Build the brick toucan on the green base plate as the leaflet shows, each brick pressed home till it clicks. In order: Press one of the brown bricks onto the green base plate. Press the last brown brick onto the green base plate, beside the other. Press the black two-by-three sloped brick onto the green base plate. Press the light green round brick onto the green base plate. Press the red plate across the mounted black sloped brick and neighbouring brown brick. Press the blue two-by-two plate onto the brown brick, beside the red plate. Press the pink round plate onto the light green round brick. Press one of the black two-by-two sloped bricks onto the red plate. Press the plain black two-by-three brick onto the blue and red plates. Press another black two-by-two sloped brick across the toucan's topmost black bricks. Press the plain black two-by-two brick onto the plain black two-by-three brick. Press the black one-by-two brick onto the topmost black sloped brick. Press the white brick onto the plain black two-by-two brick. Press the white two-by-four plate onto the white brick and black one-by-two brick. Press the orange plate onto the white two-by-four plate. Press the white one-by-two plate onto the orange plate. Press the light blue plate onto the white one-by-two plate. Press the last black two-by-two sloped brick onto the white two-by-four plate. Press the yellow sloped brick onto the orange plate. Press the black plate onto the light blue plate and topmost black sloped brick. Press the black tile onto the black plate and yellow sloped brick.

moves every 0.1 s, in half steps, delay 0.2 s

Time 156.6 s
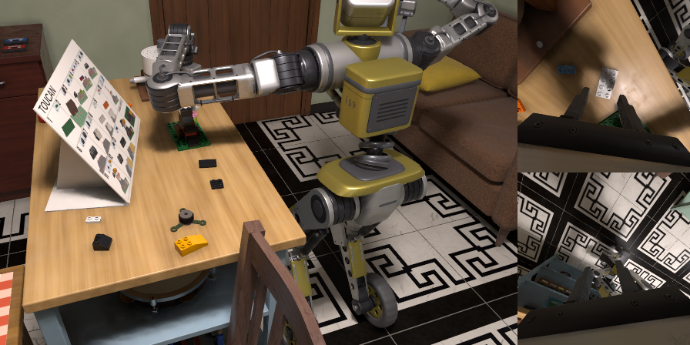C535 R616624625500600500590500456042e679602612 L446664579501600500584500446052e446622508

L503530501500500500500
L502516499
hold
L500500500
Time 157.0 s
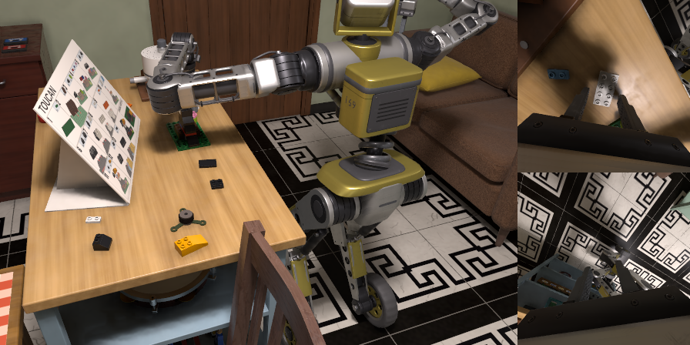C535 R616624625500600500590500456042e679602612 L447672579500600500584500445052e446623508

L500500500500500500467
hold
hold
hold
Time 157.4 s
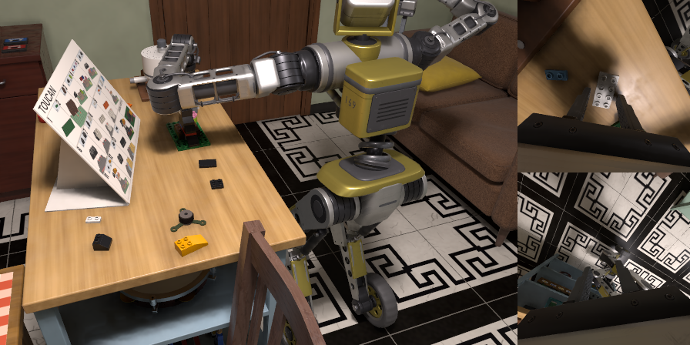C535 R616624625500600500590500456042e679602612 L447672579500600500584500445031e446623508

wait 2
L500478500
L501452497500494500500
L501426490500478500500
L500410478500460500500
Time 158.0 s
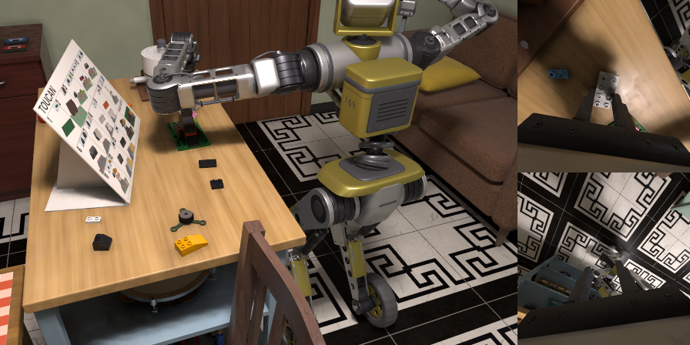C535 R616624625500600500590500456042e679602612 L447669579500600500584500446031e446623508

L506412453500444500500
L509424430500432500500
L509448408500428500500
L509472396499428498500
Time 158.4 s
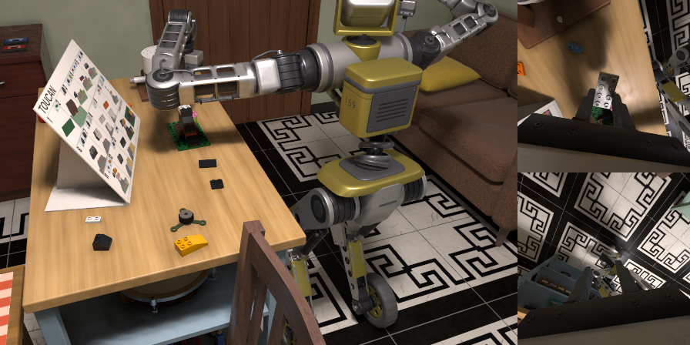C535 R616624625500600500590500456042e679602612 L448649570499600500599501484031e447615501

L511490400499438498500
L511500414499454498500e563448409
L506510439500470500500e549472440
L502516466500484500500e531486463
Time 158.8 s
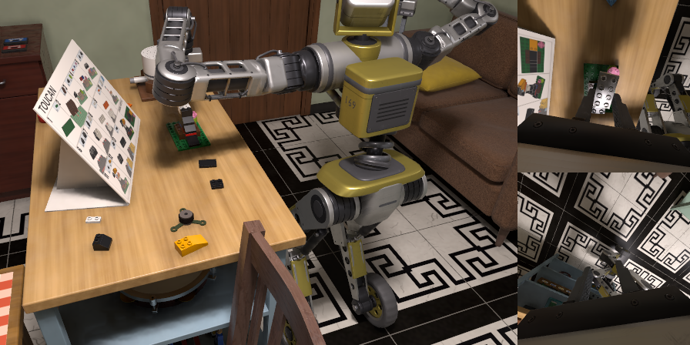C535 R616624625500600500590500456042e679602612 L450645551500600500597500526031e456604482

L500512486e514494484
L500504496500498500500e504494500
Le502498499
L500500500500500500500
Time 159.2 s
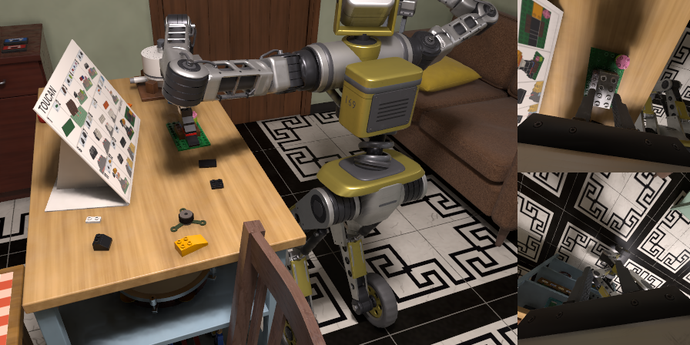C535 R616624625500600500590500456042e679602612 L451647544500600500593500536031e464600473

hold
hold
hold
L503500501511500517500
L506500498520500530500
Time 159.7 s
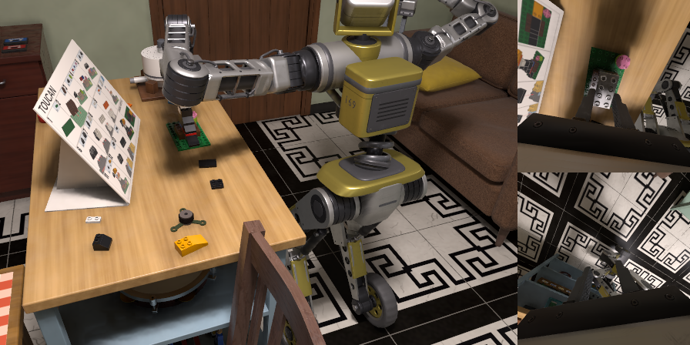C535 R616624625500600500590500456042e679602612 L451647544500600500593500537031e464600473

L505500497514500522500
L500504500
L496504500500500500500
L494502499
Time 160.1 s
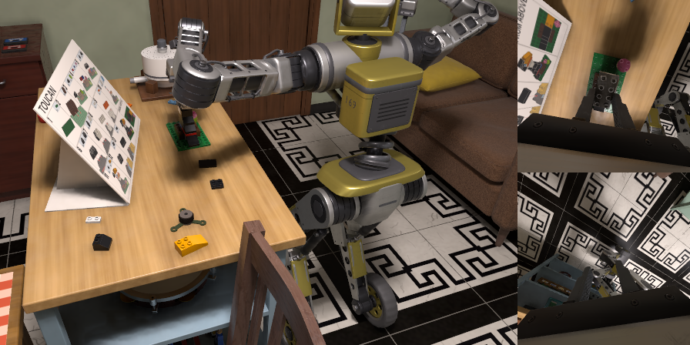C535 R616624625500600500590500456042e679602612 L452648544485598509592510537031e470598467

L494500502
L496502505
L498502504497500495500
L501504502491500487500
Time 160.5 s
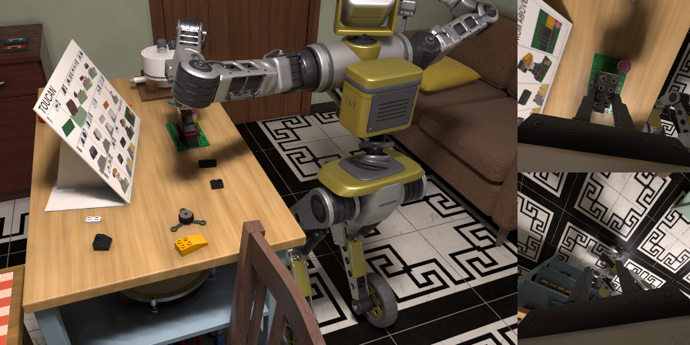C535 R616624625500600500590500456042e679602612 L451648544486599509592510537031e470598467

L500506500488500482500
L500510500487500480500
L502518499491500487500
L503528498496502493500
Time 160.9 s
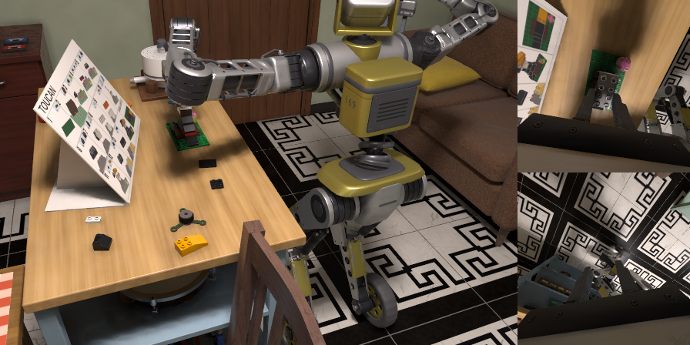C535 R616624625500600500590500456042e679602612 L451649544496600503593503537031e466599471

L503528498
L503520498
L502510499499500498500
L502500499
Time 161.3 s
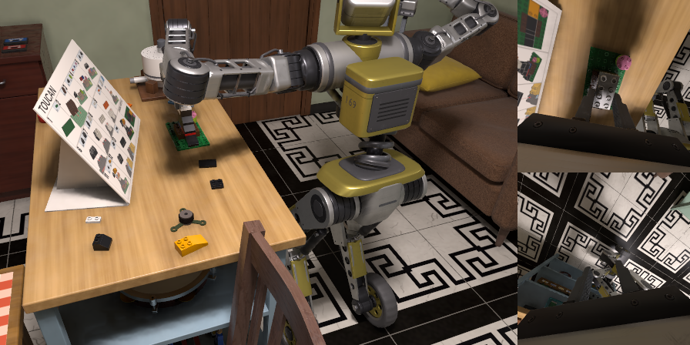C535 R616624625500600500590500456042e679602612 L451650544499600500593500536031e464599473

L502498499
hold
hold
hold
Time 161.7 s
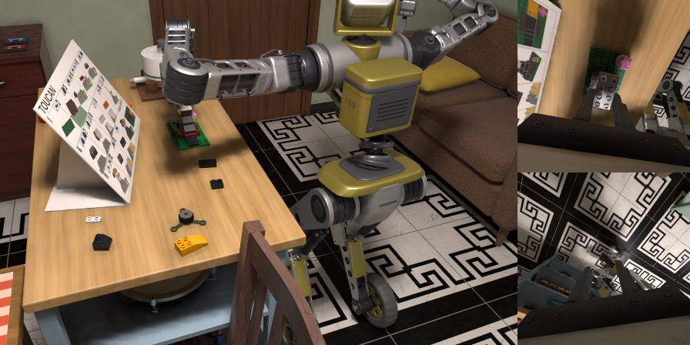C535 R616624625500600500590500456042e679602612 L451650544500600500593500536031e464599473

L500498500500500500511
hold
hold
hold
L498488501
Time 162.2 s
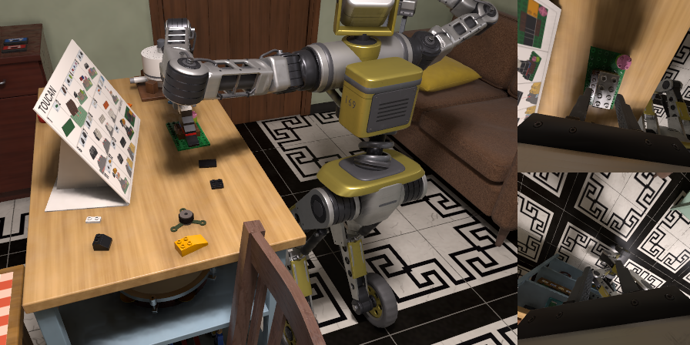C535 R616624625500600500590500456042e679602612 L451650544500600500593500536042e464599473

L497466502
L479460516500492500510
L447474539500482500500
L423496557500470500500
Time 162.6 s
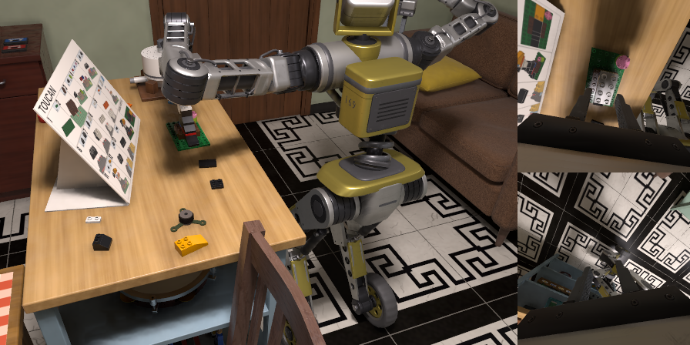C535 R616624625500600500590500456042e679602612 L450645545500600500593500537043e463599474

L412512567500462500500
L409522569498456501500
L409528569499450503500
L408532567501448502500
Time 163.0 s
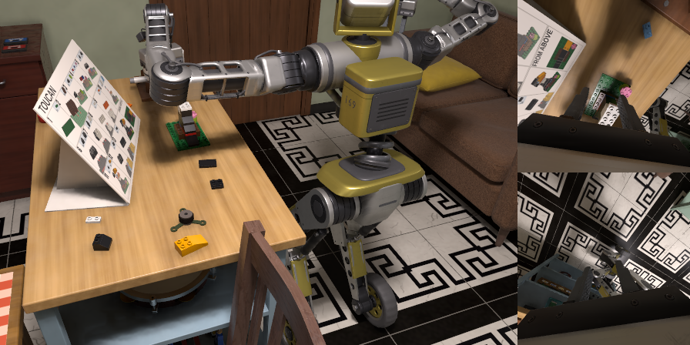C535 R616624625500600500590500456042e679602612 L433644557501600500582499558052e453607487

L408532567501448502500e477546603
L406532568499448503500
L407532570499450503500
L415538564499456503500
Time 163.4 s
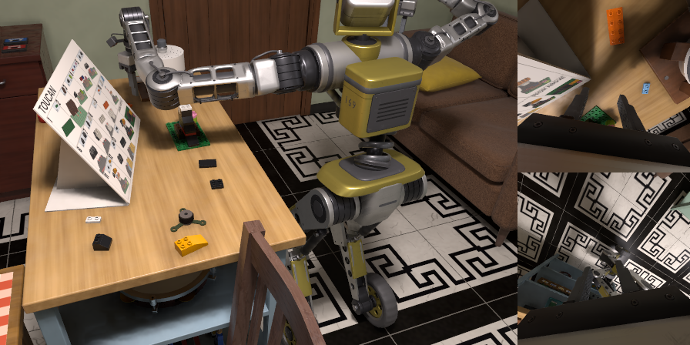C535 R616624625500600500590500456042e679602612 L411652573501600500550499587052e445621515

L424542556499466503500
L442540540500476504500
L463534524500486504500
L480524510500492504500
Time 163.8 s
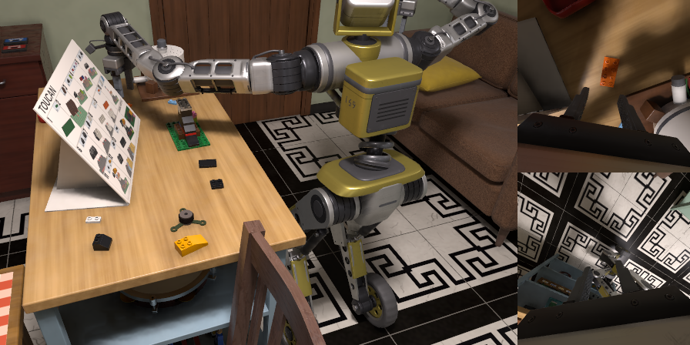C535 R616624625500600500590500456042e679602612 L397660585502600500527500596052e446622534

L491510504
hold
hold
L500500500
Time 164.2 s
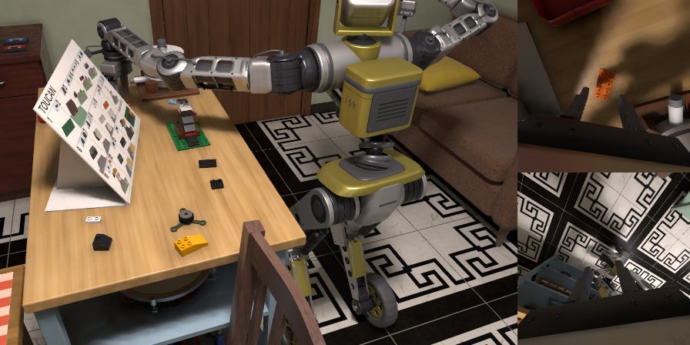C535 R616624625500600500590500456042e679602612 L393664587500600500522500598052e447621541

hold
hold
L500518500
L501536497500502500500
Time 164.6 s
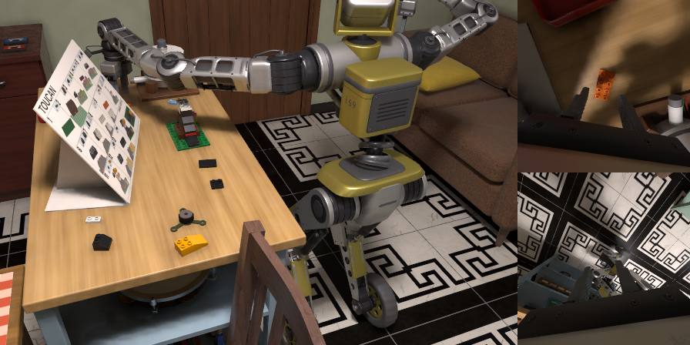C535 R616624625500600500590500456042e679602612 L393664587500600500522500598052e447622541

L501540497
L502530499
L503516501
L500506500
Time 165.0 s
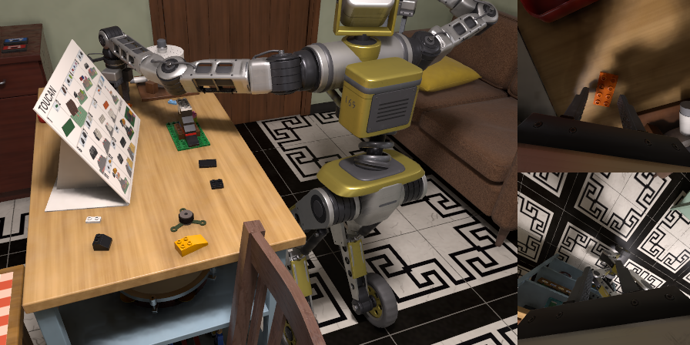C535 R616624625500600500590500456042e679602612 L393671586500600500523500597052e447624539

hold
hold
hold
L500500500500500500467
hold
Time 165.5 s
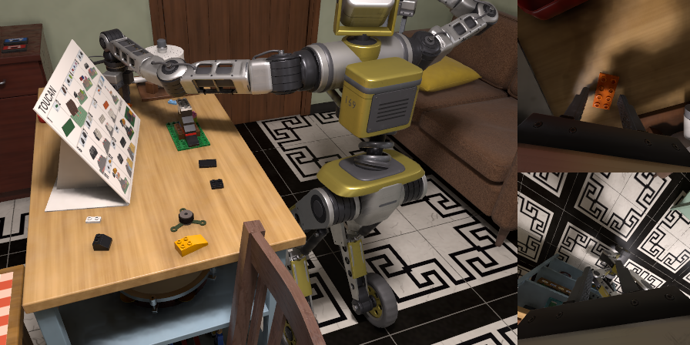C535 R616624625500600500590500456042e679602612 L393672586500600500523500597052e447625539

hold
hold
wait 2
L502478499500502500500
L507456500500508500500
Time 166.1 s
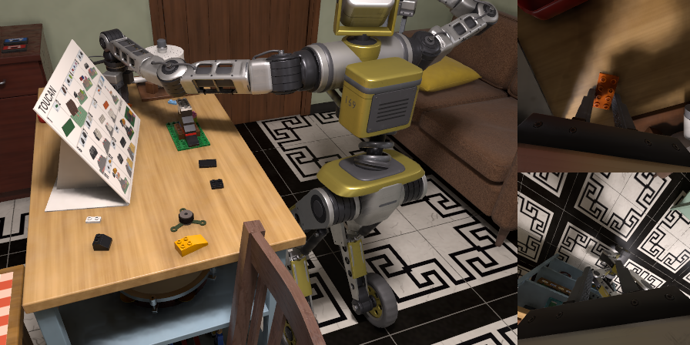C535 R616624625500600500590500456042e679602612 L393672586500600500523500597031e447625539

L522436498500530500500
L538424497499556498500
L548418493499576498500
L551420493500584500500
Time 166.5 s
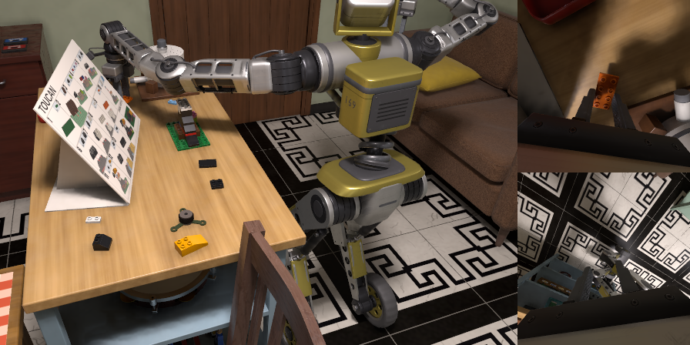C535 R616624625500600500590500456042e679602612 L396664586499600500533500595031e447623537

L548428493500576500500e494476473
L543438496499564498500e494464480
L534456497499544498500e497472485
L524474496499524498500e498486489
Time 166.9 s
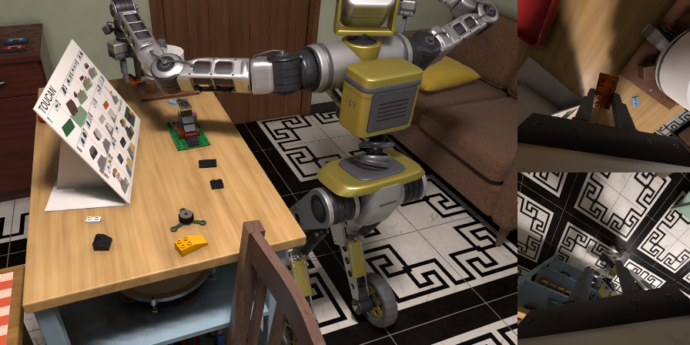C535 R616624625500600500590500456042e679602612 L406646585499600500579501561031e445618530

L512490500
hold
hold
L500500500
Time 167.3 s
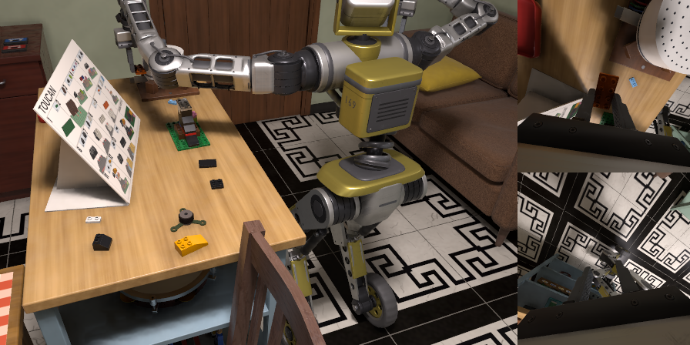C535 R616624625500600500590500456042e679602612 L411640584500600500591500542031e445614528

B499500500
B492500497
B478500493
B464500488
L502498496503500501500 B452501484
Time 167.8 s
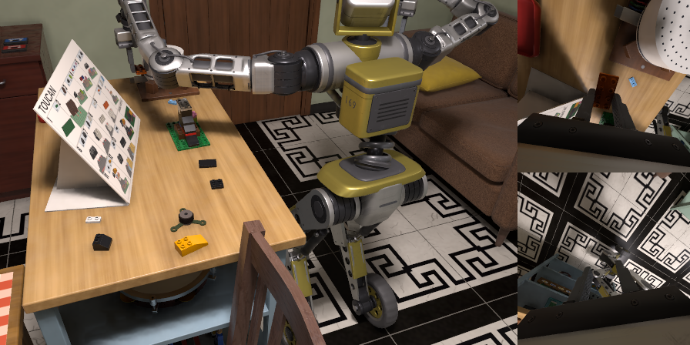C535 R616624624500600499590500456042e679602610 L412640584500600499591500542031e445614527

B445501481
B442501480
R502500499 B444501480
R500500500 B450501482
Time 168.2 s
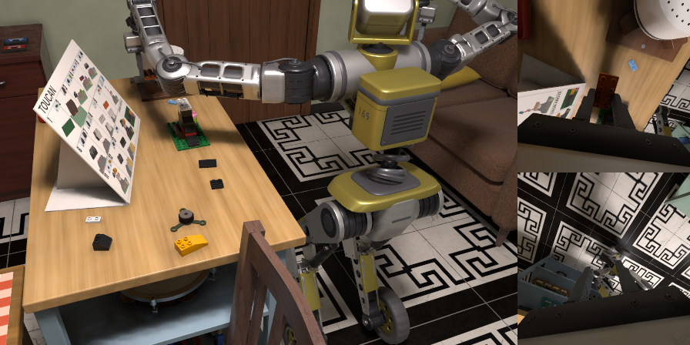C535 R628624604500600499588500452042e690602588 L422640574500600500592500538031e452614515

B461501486
B474500491
B489500496
hold
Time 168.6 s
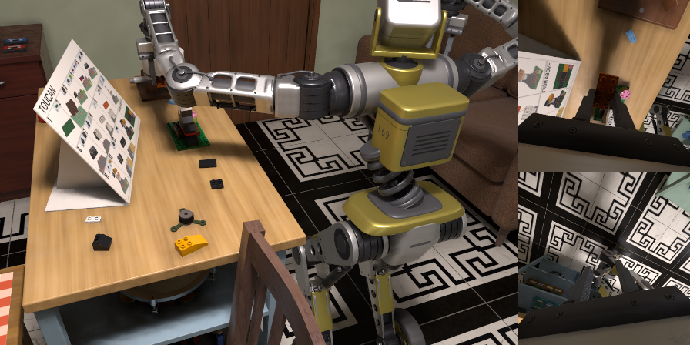C535 R641624578500600500585500447042e703602558 L434640560500600501594500533031e461614500

hold
hold
hold
hold
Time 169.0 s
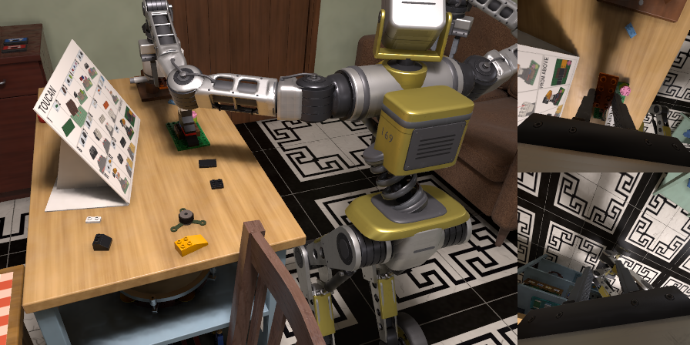C535 R642624578500600500585500447042e703602558 L434640560500600500595500533031e461614500

hold
L519498485500498500500
L540498469
L556510454500496500500
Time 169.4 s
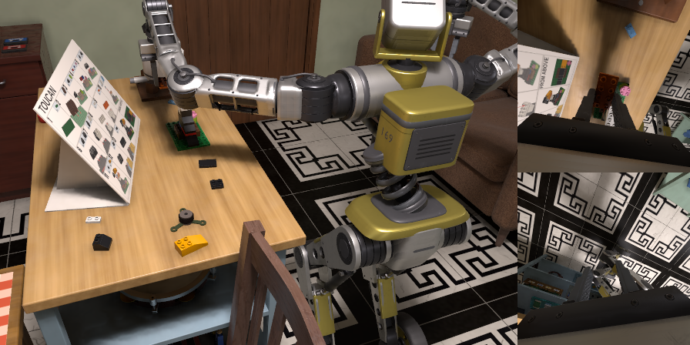C535 R642624578500600500585500447042e703602558 L435640560500600500595500533031e461614500

L563522450499494498500
L550526460499494498500
L531524475
L516516487
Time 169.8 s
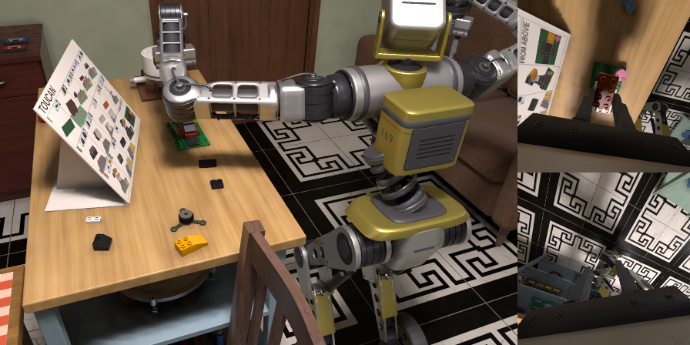C535 R642624577500600500585500447042e703602558 L447643550499600500593501536031e460616487

L505506497
hold
hold
hold
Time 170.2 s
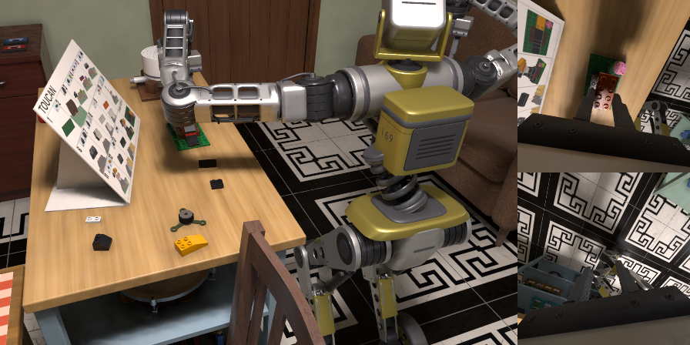C535 R642624577500600500585500447042e703602558 L450645548500600500593500537031e460616481

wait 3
L502502499511500517500
L502502499520500530500
L503502498514500522500
L500504500
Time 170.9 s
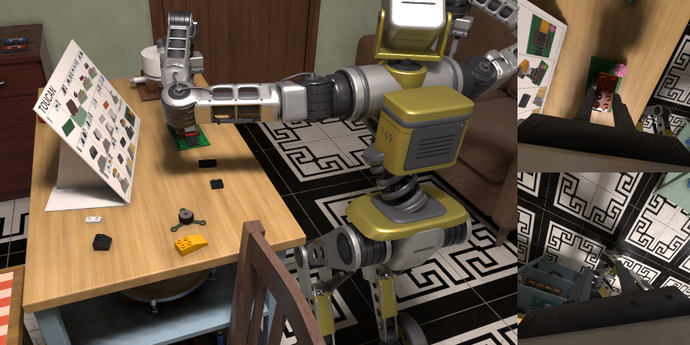C535 R642624578500600500585500447042e703602558 L450646548492600505593506537031e460616479

L496506500
L493502497500500500500
L494500502
L496502505
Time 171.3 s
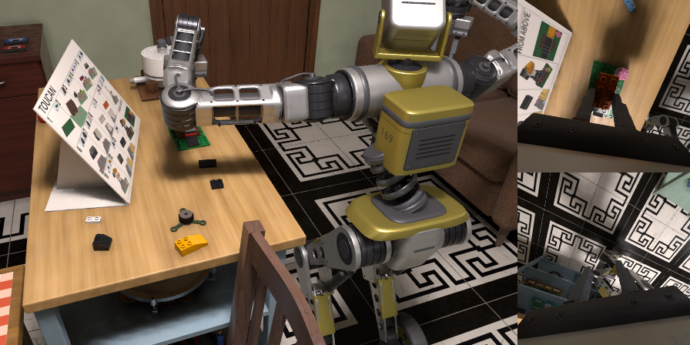C535 R642624577500600500585500447042e703602558 L449646548486599509592510537031e461615474

L499502506496500493500
L501504502491500487500
L500506500488500482500
L502510499487500480500
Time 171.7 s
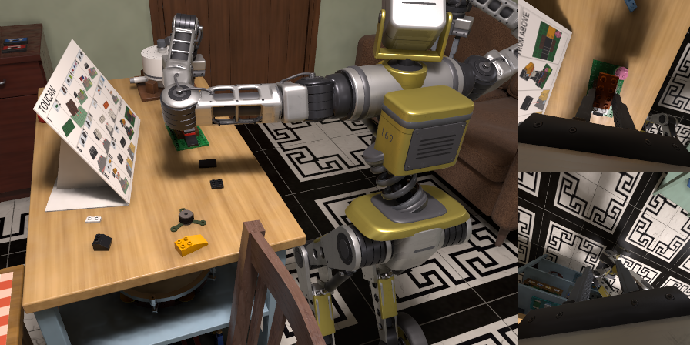C535 R642624577500600500585500447042e703602558 L449647548489599507593508537031e460615476

L503522498491500487500
L502532496494500494500
L502534496
L502524496
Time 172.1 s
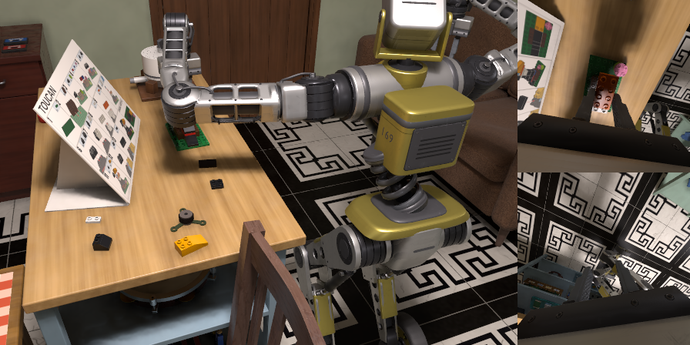C535 R642624577500600500585500447042e703602558 L449648548500600500593500537032e460616481

L502512499
L500498500500500500500
L498496501
hold
